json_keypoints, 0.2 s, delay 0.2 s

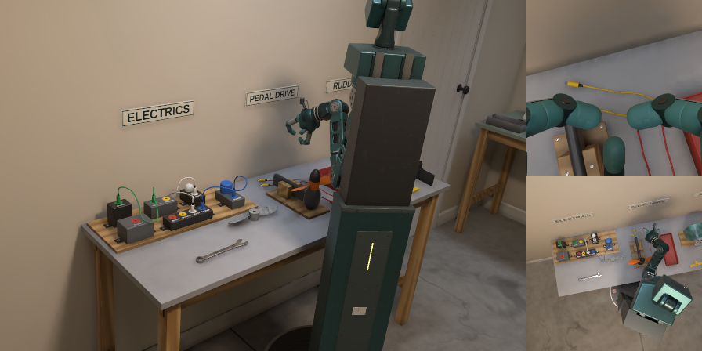R 490 120 1034, 55 19 -81, -12 -94 -31, 24, tips 0 -21 137, 18 10 137, -18 10 137. Base. Camera -1544 610 1773, 90 -16 -41, -14 -99 9
{"arm": {"points": [423.8, 96.8, 1131.3, 492.7, 140.9, 1040.7, 487.4, 98.9, 1027.2], "thumb": [0.0, -20.8, 136.8], "index": [17.8, 10.3, 136.5], "middle": [-17.6, 10.1, 136.6]}, "base": [0.0, 0.0, 0.000]}

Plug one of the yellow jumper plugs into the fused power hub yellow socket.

{"arm": {"points": [481.7, 114.5, 1056.8, 517.6, 179.9, 960.2, 520.6, 138.5, 943.7], "thumb": [0.0, -20.0, 136.8], "index": [18.1, 10.0, 136.9], "middle": [-17.6, 9.9, 136.6]}, "base": [0.1, 0.0, 0.001]}
